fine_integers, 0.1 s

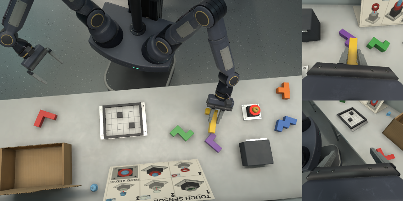R 391 -250 168, 20 71 -67, 98 -18 10, 110. L 348 516 82, 74 8 -67, 15 -99 5, 26. Base. Camera 639 308 1309, -23 -8 -97, -33 95 0
39072,-25021,16807,-19125,-16535,-9298,11000,34763,51641,8229,-28501,-2504,-12665,2629,0,0,0

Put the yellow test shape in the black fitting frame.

39070,-25035,16799,-19117,-16534,-9309,11000,39222,48269,8332,-29284,-450,-13375,147,-6,12,6
